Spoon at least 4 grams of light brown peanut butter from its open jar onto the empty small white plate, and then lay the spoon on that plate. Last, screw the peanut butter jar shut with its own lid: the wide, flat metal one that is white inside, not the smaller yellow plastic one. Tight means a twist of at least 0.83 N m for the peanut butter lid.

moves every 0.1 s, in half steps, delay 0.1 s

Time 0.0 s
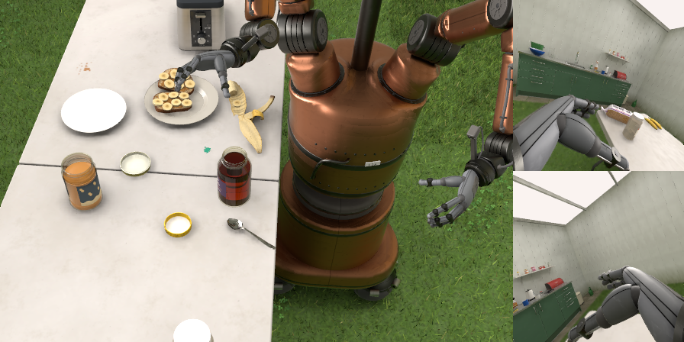C548 R480718504491521403403474503081t513490603i518589604m503590605r489590602e515674611 L599757465406534498500505600081t513510603i518411604m503411605r489410602e645690542

hold
R500504500 L500504500
R500514500e500516500 L500514500e500516500
R500530500e500532503 L500530500e500530503
R500542500e500542500 L500542500e500542500
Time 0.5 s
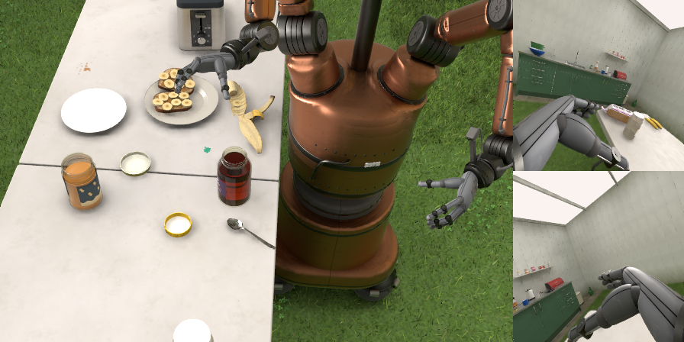C548 R480721504491521403403474503081t513490603i518589604m503590605r489590602e514677610 L599761465406534498500505600081t513510603i518411604m503411605r489410602e645694542

R500550500e498542493 L500550500e499546494
R500550500e498542493 L500550500e499546494
R500544500e498542499 L500544500e501544498
R500538503e500542503 L502538501e502540501
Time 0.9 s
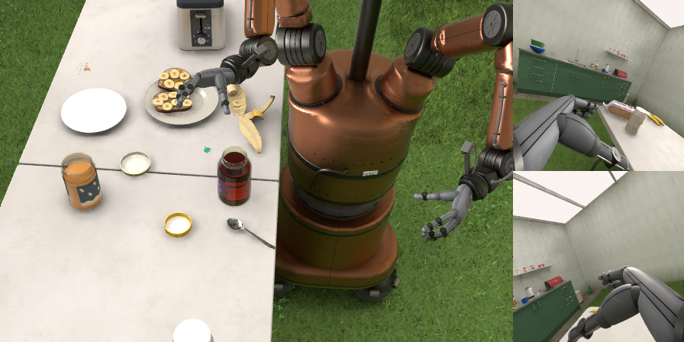C548 R480733504491521403403474503081t513490603i518589604m503590605r489590602e514686609 L599773465406534498500505600081t513510603i518411604m503411605r489410602e645703541

R500540503e500540500 L502540501e500542500
R500540500e500540500 L500540500e500540500
R501540498e500540500 L500540500e500540500
R500540500e500540500 L499538502e499540502
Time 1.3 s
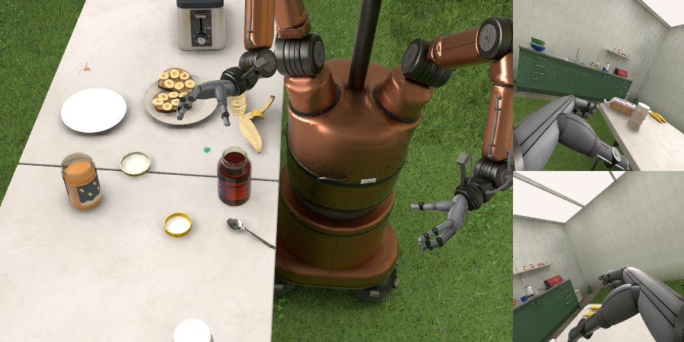C548 R480741504491521403403474503081t513490603i518589604m503590605r489590602e514695609 L599780465406534498500505600081t513510603i518411604m503411605r489410602e645712541

R499538502e502542501 L499538502e499540502
R500532500e502542507 L500532500e501538506
R500520500e505536511 L500522500e501530508
hold
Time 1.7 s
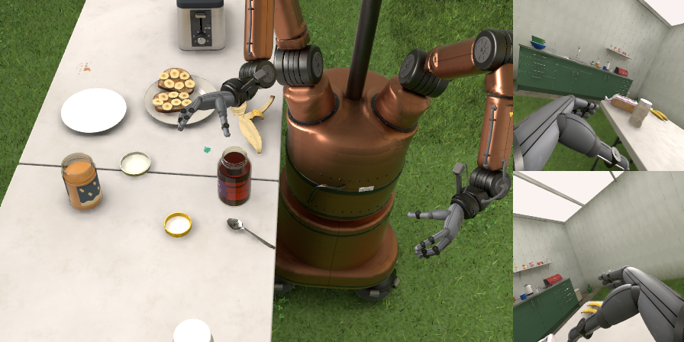C548 R480748504491521403403474503081t513490603i518589604m503590605r489590602e514704610 L599788465406534498499505600081t513510603i518411604m503411605r489410602e645720542

hold
hold
hold
hold
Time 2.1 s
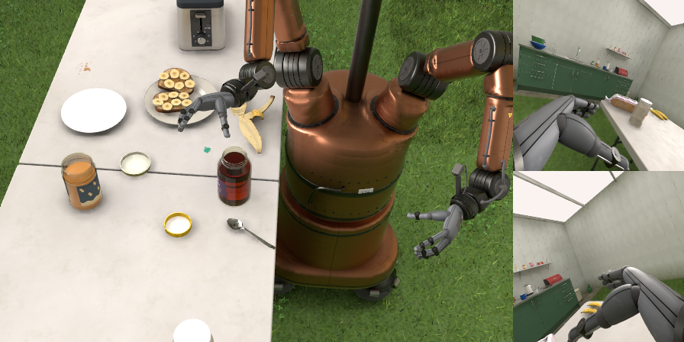C548 R480747504491521403403474503081t513490603i518589604m503590605r489590602e515704611 L599787465406534498500505600081t513510603i518411604m503411605r489410602e645720543

hold
Ri499500500m500492500r500497501
Ri497500500m500471494r500480499
Ri496500500m501453476r501451484
Ri496500500m502457464r502449462
Rm502475466r502465457
